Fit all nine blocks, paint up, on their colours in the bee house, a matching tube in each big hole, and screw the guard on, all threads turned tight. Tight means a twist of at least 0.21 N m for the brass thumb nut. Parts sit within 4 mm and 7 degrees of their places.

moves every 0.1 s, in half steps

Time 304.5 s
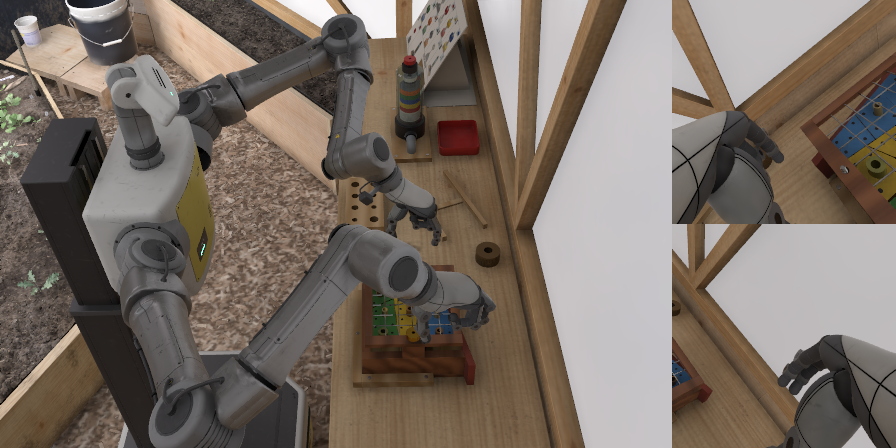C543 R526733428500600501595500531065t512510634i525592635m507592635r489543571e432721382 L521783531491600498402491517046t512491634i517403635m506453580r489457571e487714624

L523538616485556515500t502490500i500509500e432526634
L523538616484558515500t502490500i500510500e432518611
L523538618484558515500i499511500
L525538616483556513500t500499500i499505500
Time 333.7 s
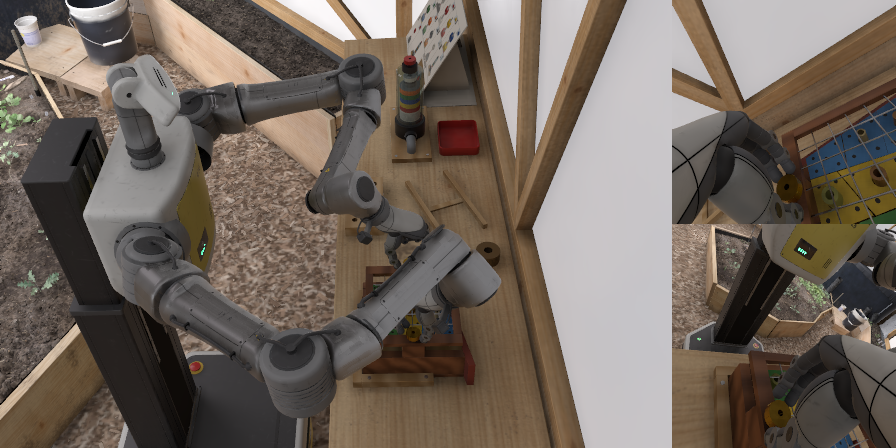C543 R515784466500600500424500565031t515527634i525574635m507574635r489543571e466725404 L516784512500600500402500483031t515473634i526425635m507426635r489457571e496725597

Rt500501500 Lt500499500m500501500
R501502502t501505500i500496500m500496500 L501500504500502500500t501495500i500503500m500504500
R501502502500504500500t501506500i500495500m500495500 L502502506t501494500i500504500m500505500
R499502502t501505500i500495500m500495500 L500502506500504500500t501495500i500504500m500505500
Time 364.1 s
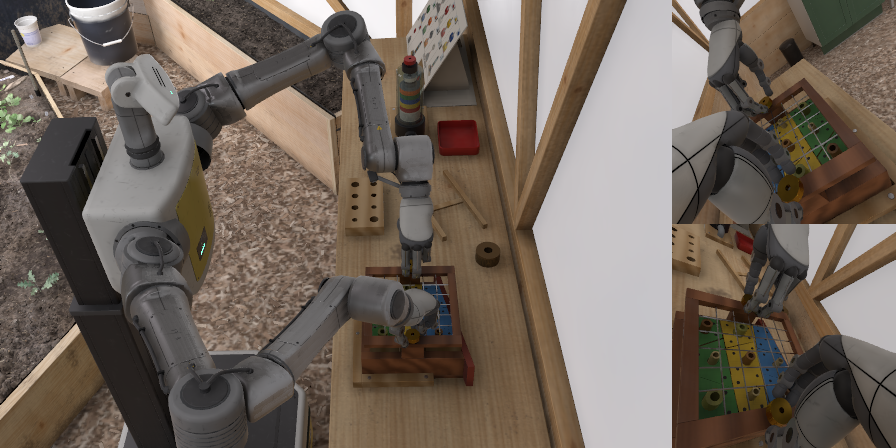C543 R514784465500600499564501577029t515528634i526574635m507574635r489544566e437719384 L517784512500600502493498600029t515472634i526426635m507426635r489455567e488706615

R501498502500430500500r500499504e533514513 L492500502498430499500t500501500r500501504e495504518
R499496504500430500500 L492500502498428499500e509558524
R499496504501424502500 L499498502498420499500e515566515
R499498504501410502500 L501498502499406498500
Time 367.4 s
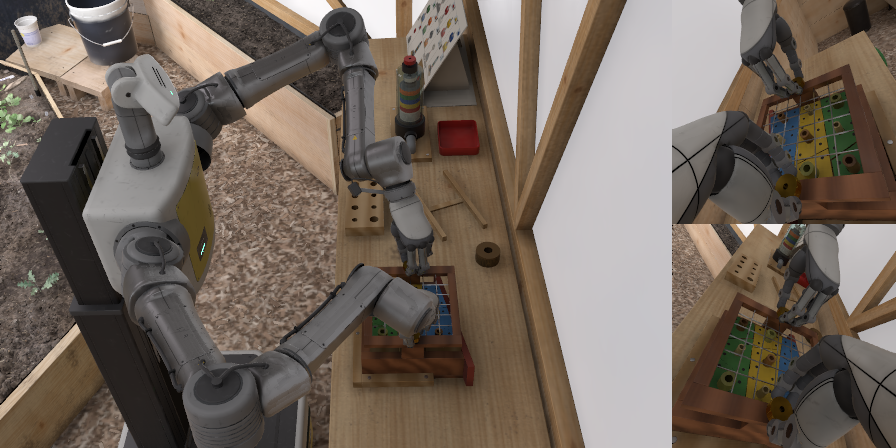C543 R514785465499600499543502590019t516535633i526570636m507570635r489544564e441720386 L517785513500600501465499594019t516466634i526431635m507431635r489456565e488708618

R496496499501574498500t500512496r500501497 L503498503498574501500t501486495r500499497e505502488
R496496499501572498500t500512496 L505498503500572500500t500486496r500499497e517554495
R496498501499580498500t500512496r500501498 L503496503501582502500t501485496m500509497
R496498501499592498500t500512496 L501496502501592502500t500485496r500499498
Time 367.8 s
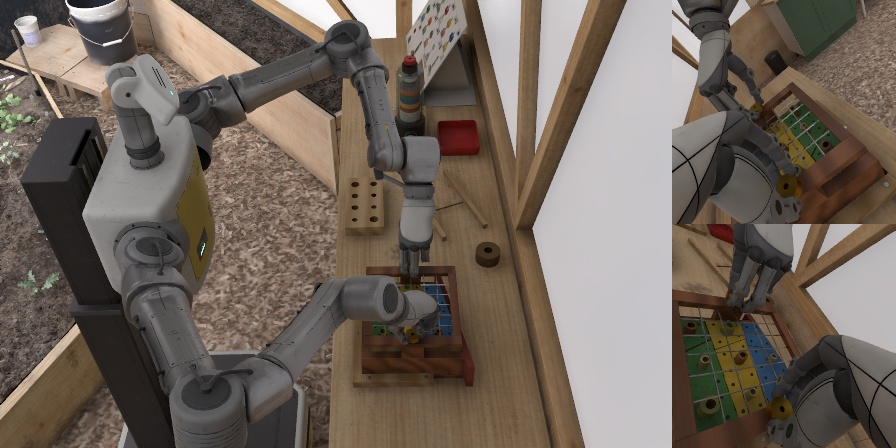C543 R514785465499600500584501555019t516535633i526571636m507570635r489545561e436720384 L517785513501600501520499598019t516467634i526431635m506431635r489454561e490714616

R496498499499604498500t500512496r500502499 L500496500499604502500t500486496r500499499
R496498501499614498500t500512496 L500498500501614502500t500485496e530564402
R498498501498620499500t500512496 L499498498501622502500t500485496
R498496501498622499500t500513497m499493498 L497496497501624502500t500485495e515524365
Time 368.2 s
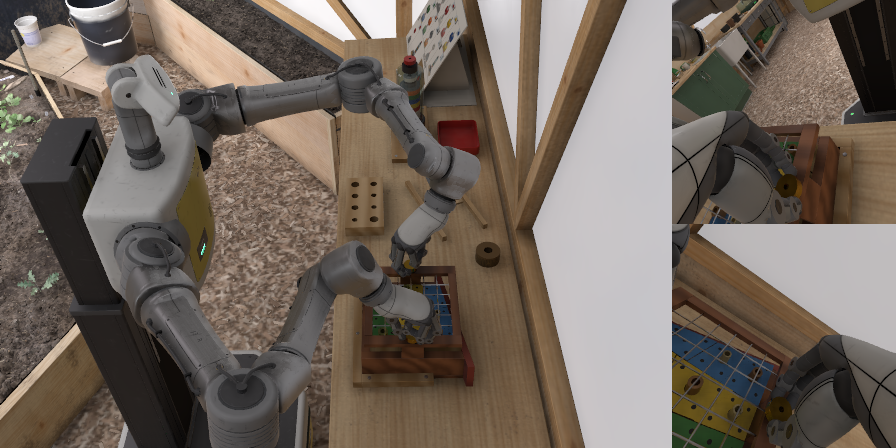C543 R514785465500600501597501477019t516534633i526570636m507568634r489547560e447727389 L518785512501600499585500552019t516467634i526431635m507431635r489454560e496728599

R498496501498598499500t501513496 L495496497501598502500t500485495
R498496501496550499500t501514496 L495496497502552501500t500485495
Rt501515495i498491497m500496498 Lt500485496
Rt501516495 Lt500484495i499509498
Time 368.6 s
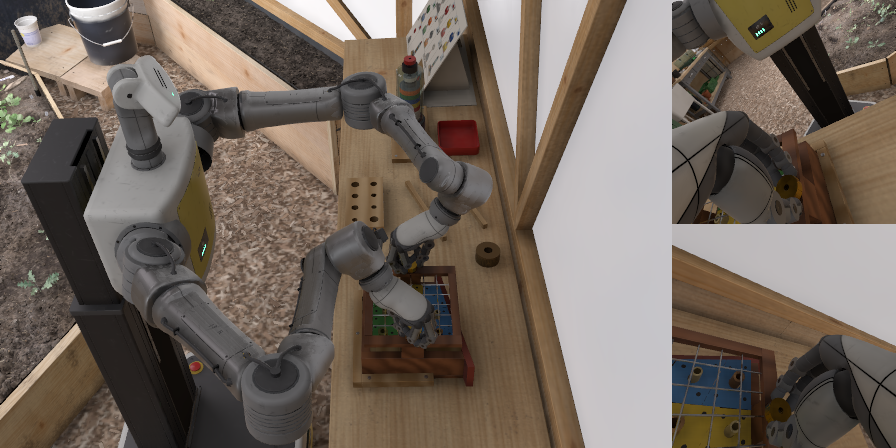C543 R514785465500600500584500446019t516533634i526569635m507567634r489547560e458729396 L518785512500600500598500521020t516468634i526432635m507432635r489454560e497729586

Rt501515495 Lt500484495i499508498
R498494501t500508498i499495499m500498499 Lt500492498i499504499m500504499
R500494500500498500500t500499500i500499500m500499500 L496494501500498500500t500499500i499500500m500499500
R500492500500494500500i500501500m499500500 L494494502500494500500t500501500i500499500
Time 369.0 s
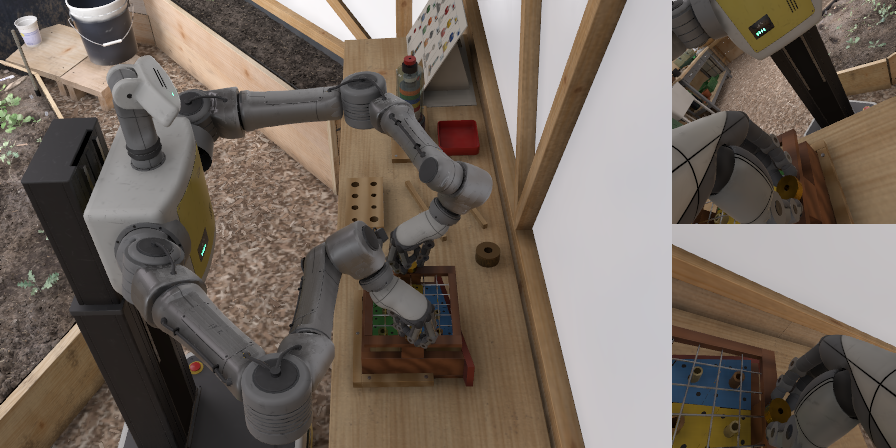C543 R514785465500600500585500447020t516532634i526569636m507568635r489547560e458729396 L518785512500600500598500521021t515469634i526432636m507431636r489454560e497729586

R498494501500488500500m500501500 L496494501500488500500
R497496503500462500500t500501500i500501500m500502500 L497496503500464500500i500499500m500499500
R497498503500422500500t500499500i500501500 L499498504499422498500t500500499i500498500m500498500e497490576
R496498501500390500500t500497500i500504500m500504500 L497498505499390498500t500502500i500496500m500496500
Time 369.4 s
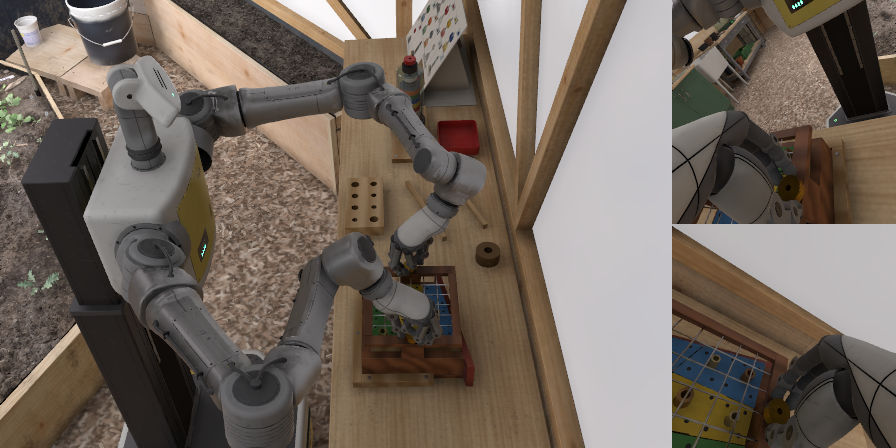C543 R514785465499600499598501483024t515530634i526571636m507570635r489547560e451728391 L518785512501600501582499557025t515470634i526429636m507430635r489454560e496728594

R496496501500378500500t500497499m500503500e408472449 L495496505498380499500e482464613
R496496501502382499500t500498500i500502500 L495498505496386501500i500497499m500497500r500501501
R500496500504396499500i500501500m500502500r500498504e458460485 L497498505496396499500r500502505
R501498498504406499500r500498505 L499500502498406499500i500499500r500501506
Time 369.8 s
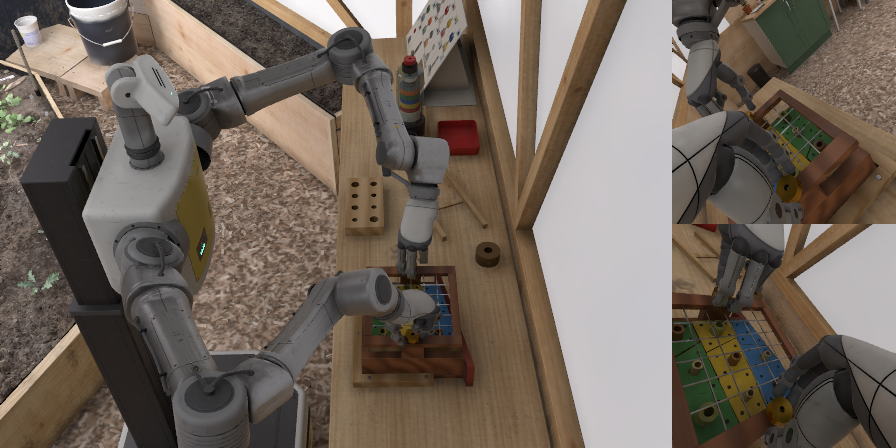C543 R514785465499600498581502558030t515528634i526574636m506573635r489546562e437721384 L517785512500600502518498598030t515472634i526426635m507426635r489455563e492718614

R502496499504416499500m500501500r500498505 L498496501498416499500r500501506e470400513
R500496500502424499500r500499505 L496496501498424499500r500501506
R499496502502428499500m500500501r500499505e532494518 L492498502498430499500e489474512
R499496502500422500500r500499504 L490502503498426501500r500501503e510564528
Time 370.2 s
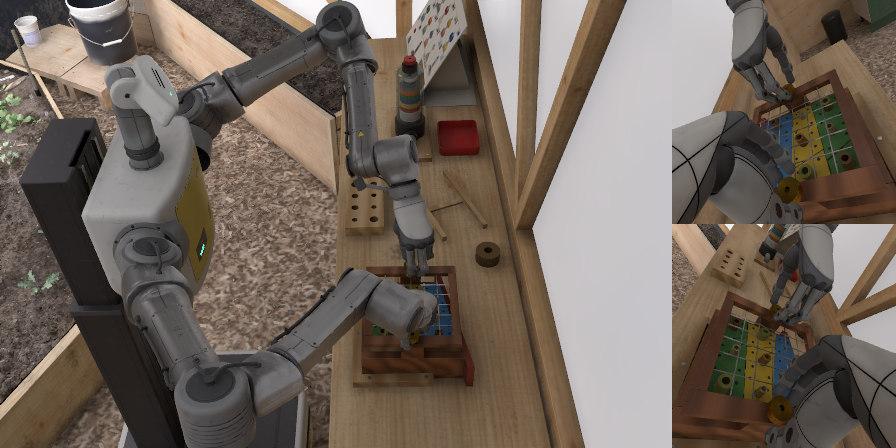C543 R514785464501600500538500592031t515528634i526575636m506574635r489544569e439718386 L517784512500600502464498593030t515473634i526426635m507426635r489456570e487703616

R501496504498406501500 L497502503498408499500e521596523
R502498506499390502500i500499500 L501498502498390499500
R499498504501380502500 L499496498499380496500
R498498501501378502500r500500501e599536569 L497498497501378498500e526506409
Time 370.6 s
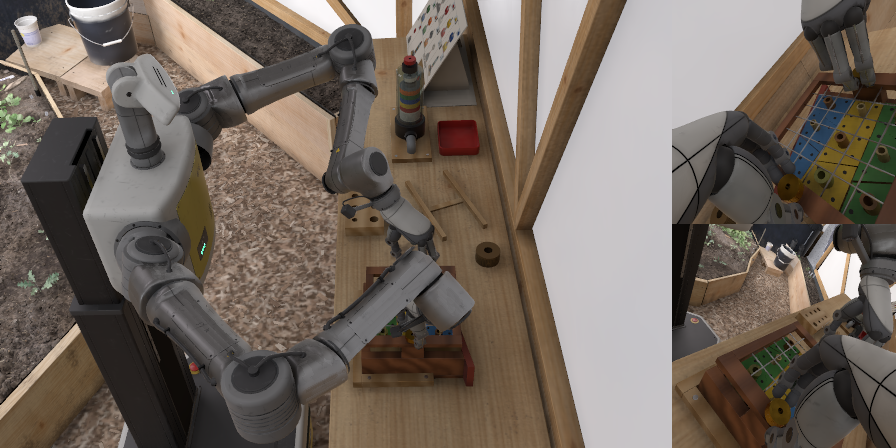C543 R515784465501600500462500592030t515528634i526574636m507574636r489543570e453723393 L517784512499600500409499541031t515473634i526426635m507426635r489457571e491716614

R496498501499378502500 L497498497501378498500
R497498505497392503500e582518574 L498496501501394498500e512478390
R497498505496434501500 L497496503503438497500
L497496503503478497500
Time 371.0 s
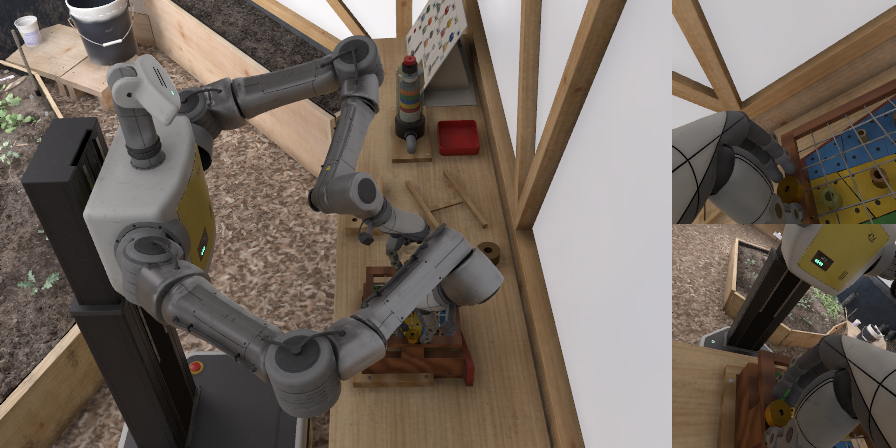C543 R515784465500600501416500554030t515528634i526574636m507574636r489543571e467727406 L517784512500600500402500482031t515473634i526426635m507426635r489457571e494713596

hold
hold
R501502502498502501500t500502501i500496500m500497500 L497502503500502500500t500497500i500503500m500503500
R501502504498504501500t501504501i500494500m500494500 L497502505500504500500t501495500i500505500m500505500
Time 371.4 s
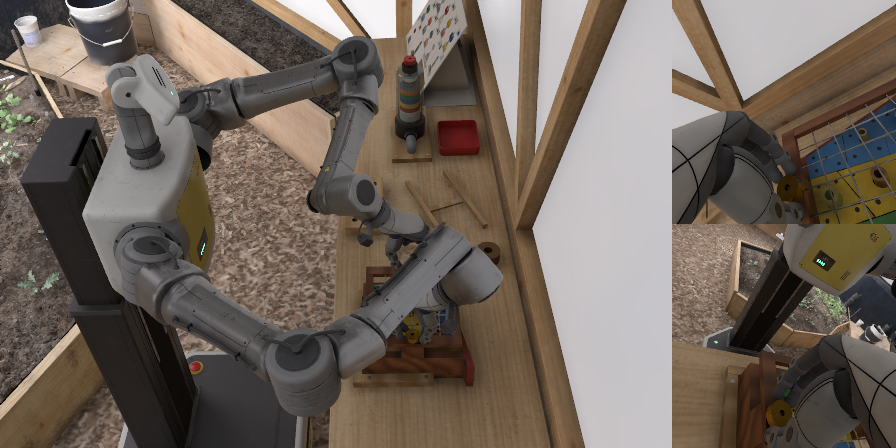C543 R515785465500600500416500554028t515528635i526572636m506572636r489543571e468727406 L517785512500600500402500483028t515471634i526427635m507427635r489457571e494713595

R501500504500504500500t501505500i500494500 L497502505500504500500t501495500i500505500m500505500
R499498502500504500500t501506500i500495500m500495500 L497500503500504500500t501496500i500505500m500505500
R498498501500506500500t501509497i499495498m500496498 L496498501500506500500t500499500i500501500m500501500
R498498501500512500500t502520493i498490496m500491495r500500497 L498498501500512500500t501486496i498508498m500507497r500500499
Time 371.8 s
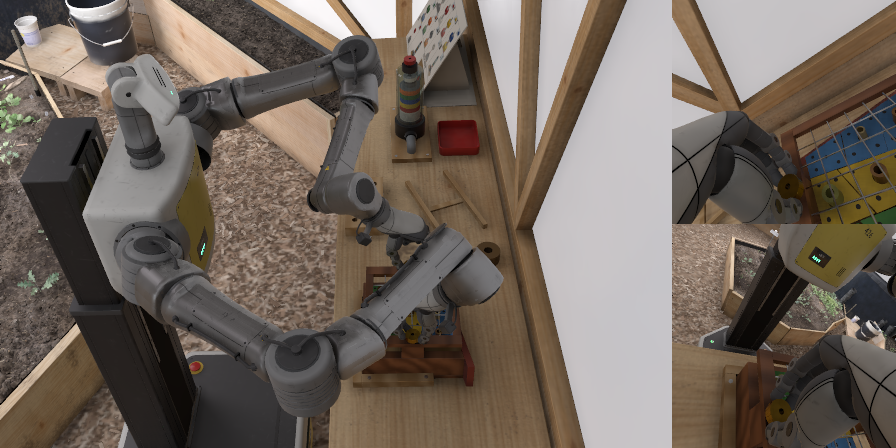C543 R515785465500600500418500557020t516532634i526569636m507569636r489543571e468727406 L517785512500600500401500487022t515468634i526430636m507431636r489457571e494713596

R498498501499544498500t502525490i497487495m500489494 L499500502501544502500t503472489i497515494m499513493r500500497e495502541
R498498499499580498500t502524491r500500497 L497498503501582502500t503470487i497517494m499515493
R496496499500600500500t503528489i497484494m499487494r500500497e434482444 L497498503498602501500t502477492i499512496m500509496r500500497e483510594
R496496499500604500500t503530488i497483494m499486494r500500497 L497498503498606501500t502474490i498516495m500511495r500500497
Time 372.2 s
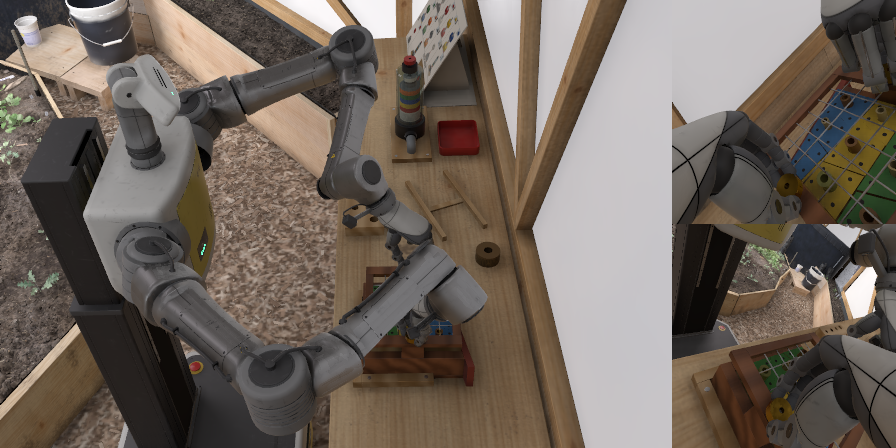C543 R515785465500600499453501588018t516534634i526569635m507568635r489543567e459725398 L517785512499600501406499533018t516466633i525431635m506433634r489457568e492714608

R495496497501604498500t503530488r500500497 L497498503498606501500t502471488i498517494m500513494r500500497
R495496497501600498500t503530488r500501497e427468456 L497498503498604501500t502470488i497518494m500514494r500499497e480482547
R495496497501590498500t502528488i498483494r500501497 L497498503498594501500t502472488m500513494r500499497
R498498499501578498500t502527489m500487494r500501497 L499498502498580501500t502473489i498517494r500499497e488444489
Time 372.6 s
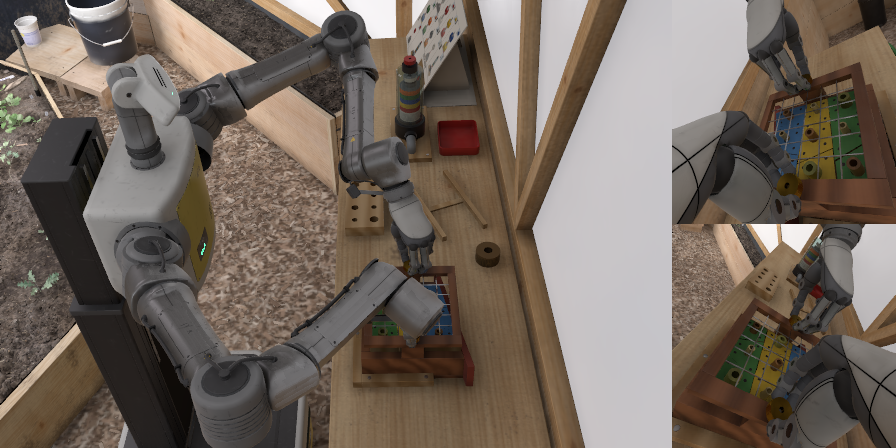C543 R515785465499600499528501596018t516535633i526570635m506568635r489544563e444719388 L517785513500600501458499591018t516465633i525430635m507432634r489456563e488710619

R496496501501566498500t502525490i498484495m500488495 L501498502498566501500t502474489m499513495r500499497
R496496501499542498500t501525491r500501498 L500496500498540501500t501475490m500512495
Rt501524491 L498496501500516500500t501475490i497516494r500499498
Rt501523491i497485495r499502499 Lt501477492i498513496m500509496r500498499
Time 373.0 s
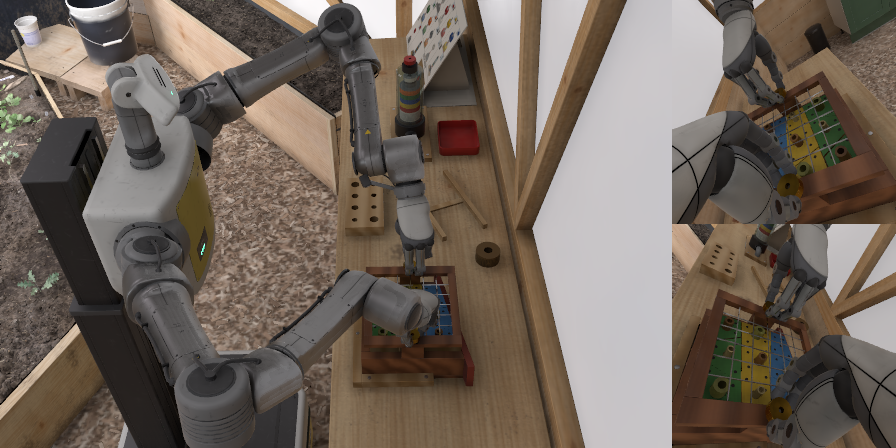C543 R515785465500600499550501586018t516534634i526569635m507568635r489545560e439716386 L517785513500600500482500598018t516466633i526431635m507433634r489455561e487704616

Rt501523491m499489495 L496496501500500500500t500483495i498510497m499507498
R498496501500504500500t501522492i497486495 L499496502500504500500t500483495
R498498501500528500500t501522492 L499498502500526500500t500483494
R498498501500548500500t501523492 L498498501500546500500t500483494m500506497
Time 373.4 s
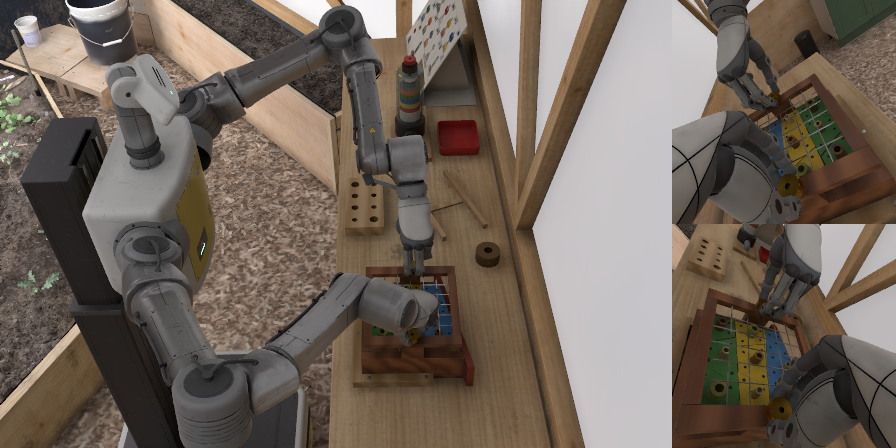C543 R514785465500600500557501582018t516535634i526570635m506568635r488547560e438716386 L517785512500600500489500599018t516466634i525431635m506433635r489453560e488706616

R498496501499538498500t501523491i498485495 L498498501500538500500t500481493i499512496m500508496
R498496501499516498500t501524491i498484495m500488495 Lt500477491i498514495m500510495
Rt501525490 L496498501500504500500t501472489i498516495m500512495
Rt501525490 Lt500479492i498513496m500508497
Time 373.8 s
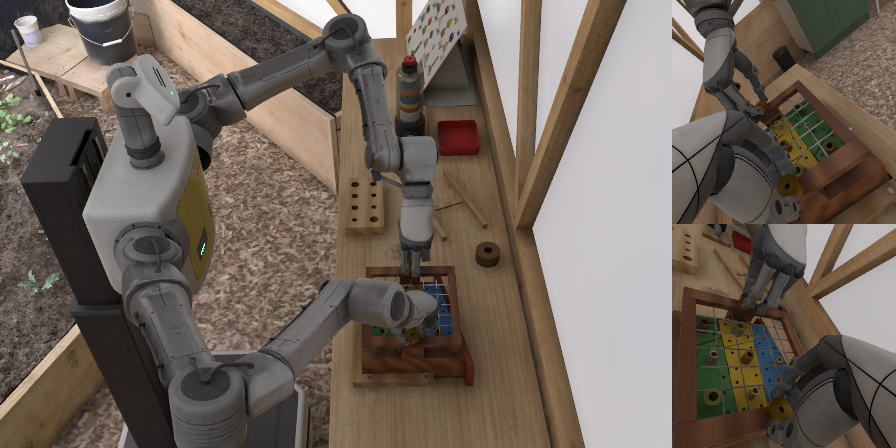C543 R514785465500600500570500572018t516534634i527569635m507568635r488547560e436717385 L517785512500600500506500600018t516466633i526431635m506433634r489453560e489710616

Rt501525490 Lt500479492i498512496
R498496501500504500500t501525491 L496496501500504500500t500480493
R498496501500528500500t501524491 L498498501500528500500t499480493
R498496501500548500500t501524491i497485495 L496498501500548500500t499480493
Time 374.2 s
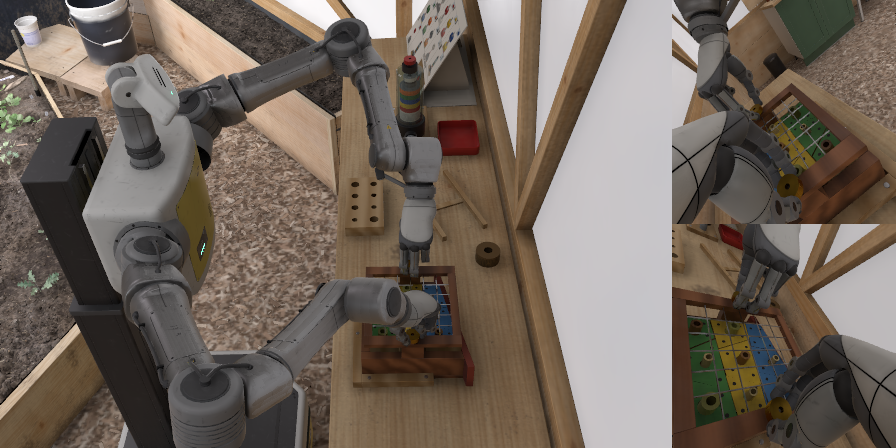C543 R514785465500600500575500566018t516534634i527569635m507568635r488547560e436717385 L517785512500600500513500599018t516466633i525431635m506433634r489453560e490713615

R498496501499538498500t500523491m499489495 L496496501501538502500t500478492
R498496501499516498500t500523492m499489496 L496496501501516502500t499480493m500507497
Rt500523492i497486496m499490496 L496496501500504500500t499478492i498513496m500508497
Rt500523492 Lt499478492
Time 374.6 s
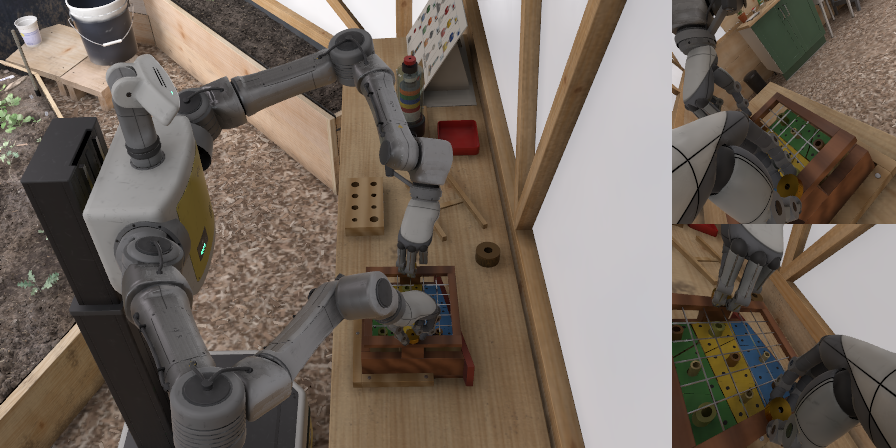C543 R514785465500600500585500553018t516534634i527569636m506568635r488547560e436719384 L517785512500600500531500595018t516466633i525431635m506433635r489453560e492718613

Rt500522492 Lt500475491i498514496m500510496
R498496501500508500500t500521492i497487495m500491496 L496496501500506500500t500470488i498517494m500512495e502504493
R496498501498544501500t500521493i497487496 L498498501502544499500t500471488e512524463
R496498501498578501500t500520493m500492497 L498498501502578499500t500471489i498516494m500511495
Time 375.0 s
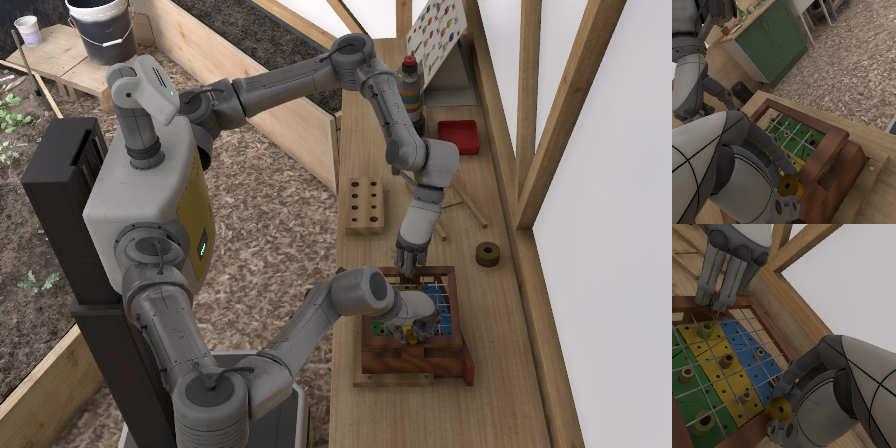C543 R514785465500600500591500542018t516534634i527569636m506568635r488547560e437720384 L518785512500600500542499591017t516466633i526431635m506433635r489453560e493720611

R498496501499564498500t500522492i497486495m500490496 L496496501500562500500t499475491i498515495m500510496
Rt500522492 L497496503501526502500t499475490
Rt500523492 Lt499474490
Rt500523492 L497498503500500500500t499475491i498514495m500509496
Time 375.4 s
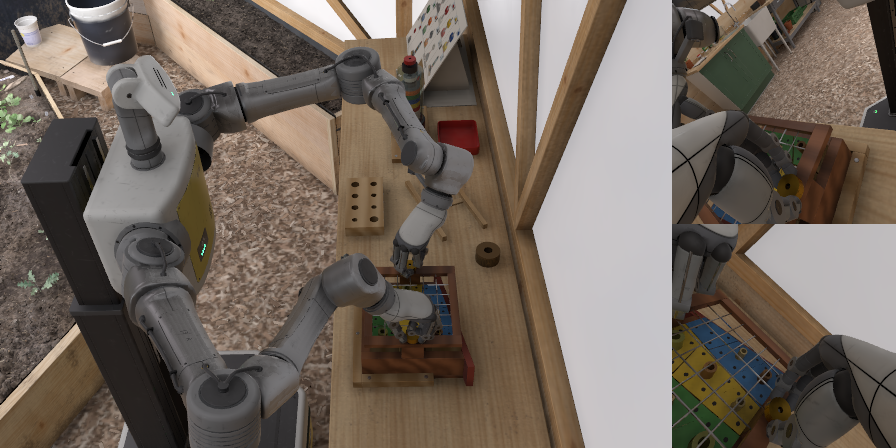C543 R514785465501600500599499516018t516534634i527568635m507567635r488547560e440722386 L517785512500600500565500576017t516466633i526431635m506433635r489453560e495725604

Rt500523492 Lt499476491
Rt500523491 Lt499476491
R498496501500508500500t500523491e510496507 L497496503502508499500t499477491m500508496
R498498501501546502500t500523491e537502519 L497498503502546499500t499477491
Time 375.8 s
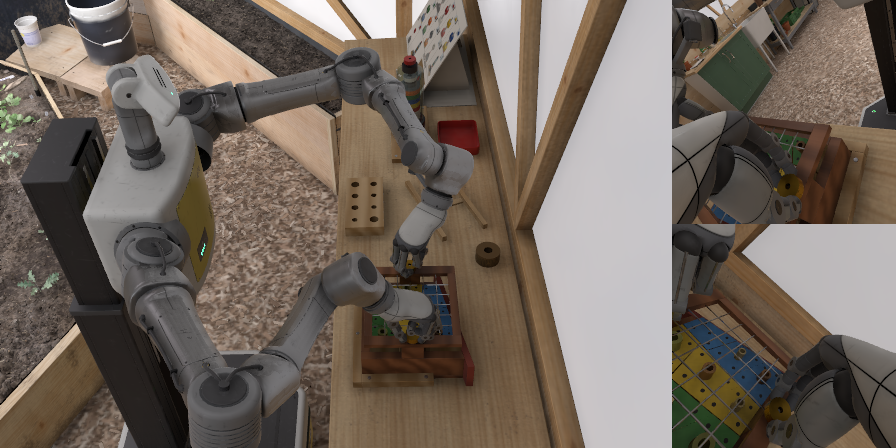C543 R514785465500600500599500510018t516534634i527569635m507568635r488547560e441722386 L517785512500600500569500573018t516466633i526431635m507433635r489453560e495725604

R497498503501578502500t500524491 L496498501500578500500t499477491m500509496
R499496502498562501500t500524491i496486495 L498498501500562500500t499475491i497515495
R497496503498526499500t501526491i496486495m499490496 L497496503500528500500t499474490i497516495m499510496
R497496503t501526490 Lt499474490i497517494
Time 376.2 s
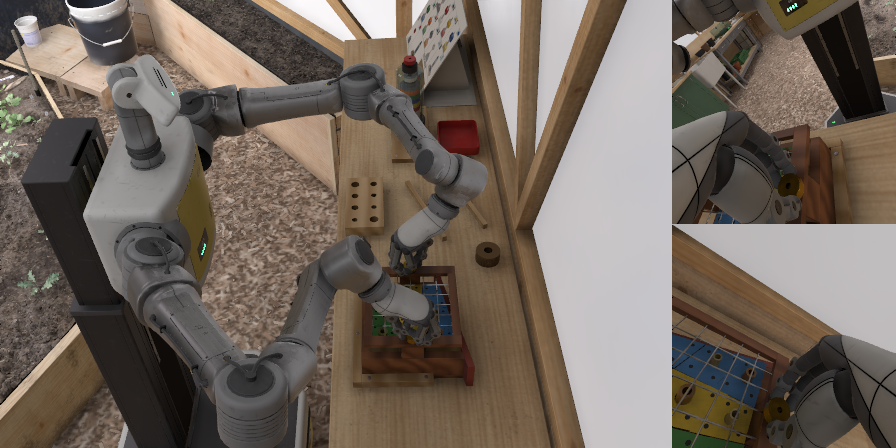C543 R514785465501600500597499476018t516533634i526568635m506567635r488547560e450723391 L518785512500600500590500544017t516466633i525430635m506434634r489453560e497728593

Rt501526490 Lt499474490
R498496501500506500500t501526490 L497496503502504499500t499474490
R497496503500528500500t501526490 L497498503502526499500t499474490e500496465
R497496503500548500500t501526490 L497498503500548500500t498474490
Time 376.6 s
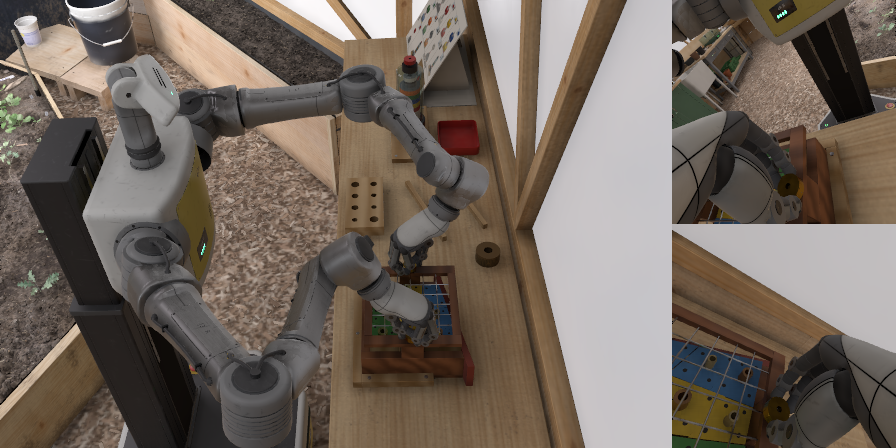C543 R514785465500600500594500465017t516534634i527569635m506565634r488547560e451724392 L517785512500600500594500534017t516466633i525430635m506435634r489453560e497728591

R499496502498540501500t500525491i497485495m500493497 L497496503500538500500t498474490m501508497
Rt500525491m500494498 Lt498474490
Rt500526491 L497496503502504499500t498474490
R499496502500502500500t500525491m501495498 Lt498474490
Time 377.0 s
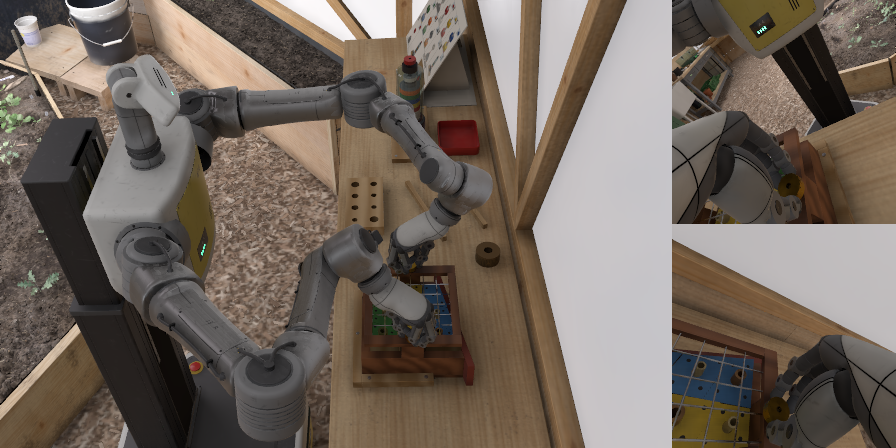C543 R514785465500600499588500453017t516533634i527569635m506565634r488547560e456724395 L518785512499600500598500522017t516466633i525430635m507435634r489453560e497728586

Rt500524492i496486496 Lt498475490m500507496
R498498501500506500500t500522492i497487496m500496498 L495498504499506498500t497475491i499516495m500506497
R499498502500528500500t500522493e524496520 L497498505499528498500t497476491
R499498504500548500500t500521493i497487496m500497499 L497496505500548500500t497475490
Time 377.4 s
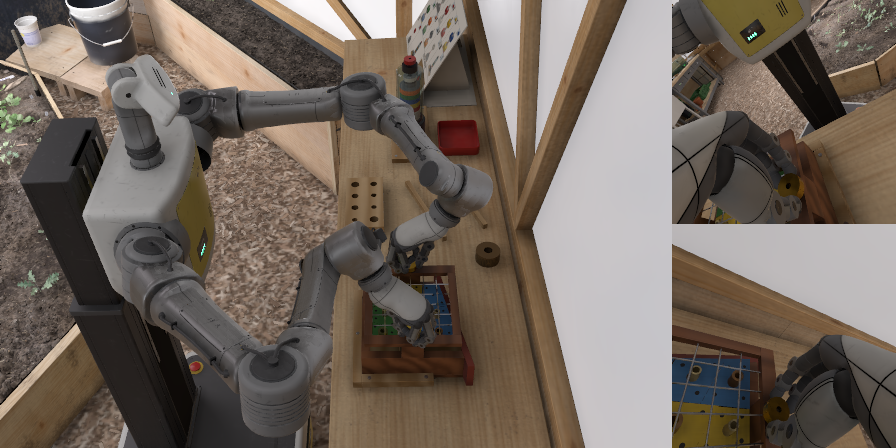C543 R514785465500600500582500443017t516533634i528569635m506566634r488547560e458724397 L517785512500600500599500510017t516466633i527430635m506435634r489453560e497728584

R499498502498540501500t499521493 L497496503500540500500t497476490
Rt499520493 Lt497476491
Rt499520493i496489496m500495498 Lt497477491
Rt499520493 Lt497477491
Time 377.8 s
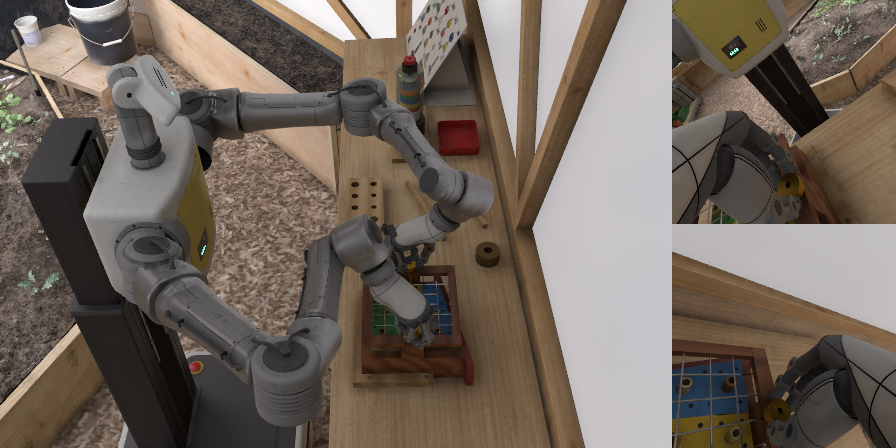C543 R514785466500600500574500433018t516533634i527568635m507566635r488547560e462724401 L518785512500600500600500498017t516466633i527430635m506434634r489453560e497729579

R498496501t499516495i497491497m500496498 Lt497483494i497512496m500505498
R499496502500500500500t500506499i500496499m500499500 L495496505500500500500t499494498i499504499m500502499
R501494502500496500500t500501500i501499500m500501500 L496494507500496500500t500501500i500499500m500499500
R499494502500492500500t500500499i501500500 L495494505500492500500
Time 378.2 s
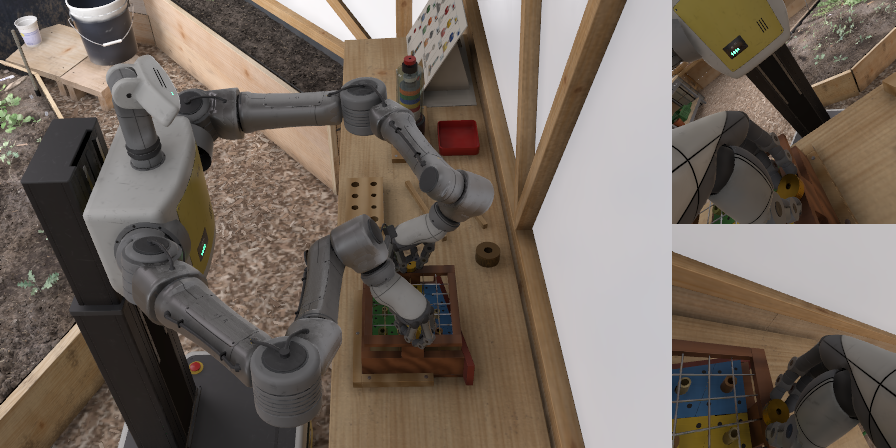C543 R514785465500600500576500435021t515531635i527569636m507567635r488547560e462724400 L517785512499600500600501500020t516468633i527429636m506433635r489453560e497729580

R499496502500486500500t500500499i500501500m500502500 L497494505499482498500i500499500m500499500
R497496503500464500500 L497496505499452498500t500499500i500499500m500499500e501492541
R497498503500438500500t500498500i500503499m500504500 L499498504500422500500t500501500i500497500m500497500
R497498503500418500500t499496500i500504500m500505500r500499503 L499498504500406500500t500503500i500496500m500496500
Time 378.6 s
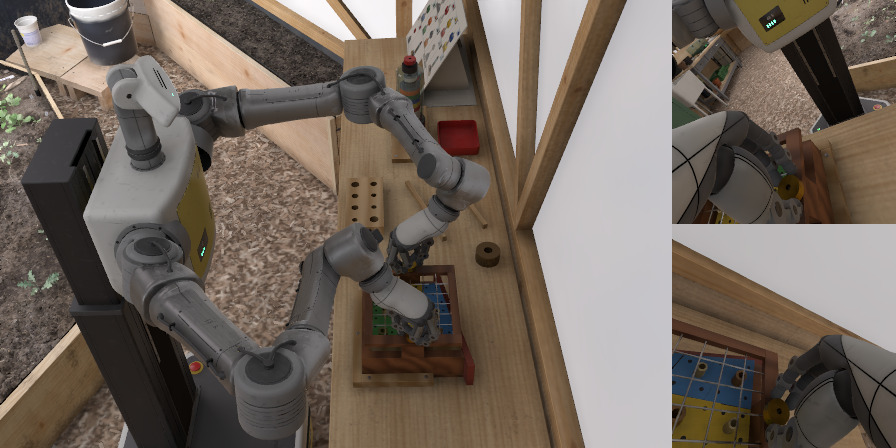C543 R514785466500600499592500461025t515530634i527571635m507570635r488547560e456724396 L517784512500600501592500538024t515469634i527427636m506430635r489453560e497727589

R496498501500408500500i499504500m500505500r501497506e423490447 L497498503500402500500i500497500e492484594
R496498499502404499500t500498500r501497507 L497498503498400499500i500499500
R496496499502402499500r500498507 L497496503498400499500t500501500m501498500r500502505e480462589
R498498501502402499500i499500500r500500505 L497498503498400499500i499501500
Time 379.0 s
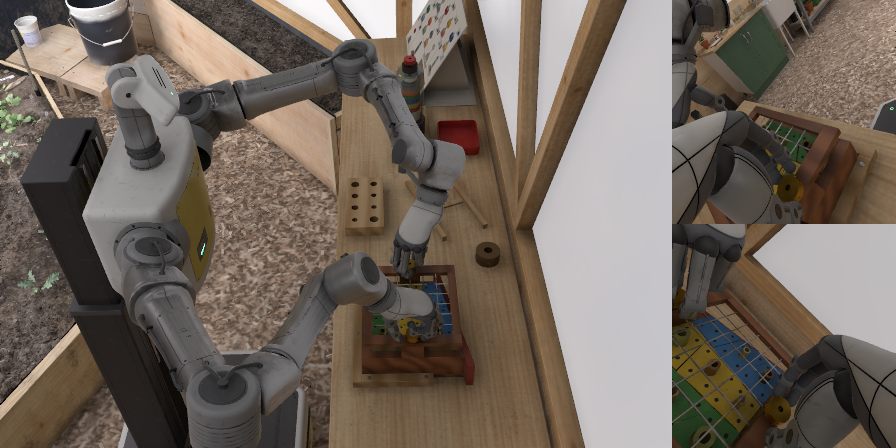C543 R514785465499600498596501529031t515527634i526574635m507574635r489543569e441721386 L517784513500600502546498589029t515471633i527425636m506427635r489454563e494722608

R500498500502410499500m500500501r500500503 L496496501496408499500t500501501r500501506e474432553
R501496502504442499500 L496496501494442500500r500501506
Rr500500501 L496496501496476501500m500499501r500501505
L498500501498494501500r500501504
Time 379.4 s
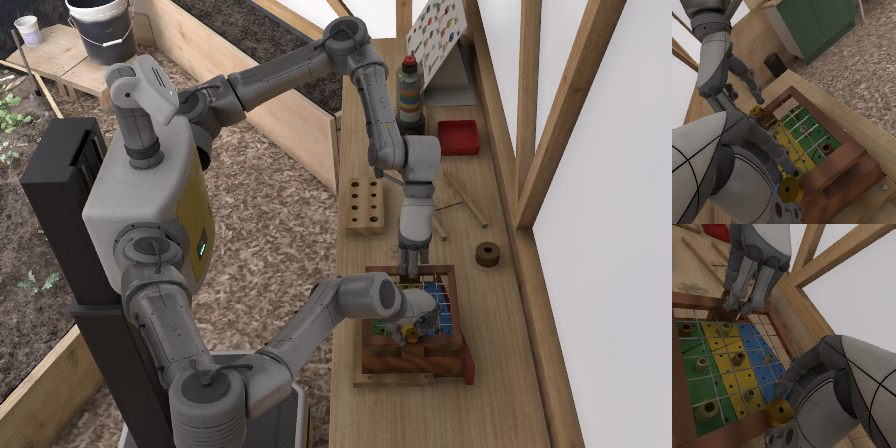C543 R514784465500600499581500559031t515527634i526574635m507574636r489543571e436718385 L517784512499600501512499599030t515472634i526426636m507426635r489456570e490712615

hold
R498498501500500500500 Lt500501500
L497496503
hold
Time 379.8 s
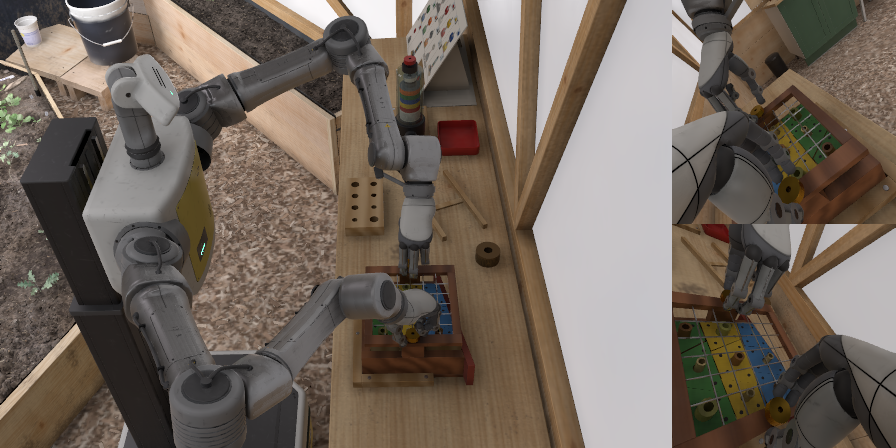C543 R514784465500600500581500559031t515527634i526574635m507574636r489544571e436718385 L517784512500600500512500599031t515473634i526426636m507426636r489456571e490712615

hold
hold
R499496504
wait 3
R499500502500502500500t500502501i500497500m500496500 L499500502500502500500t501496500i500504500m500504500
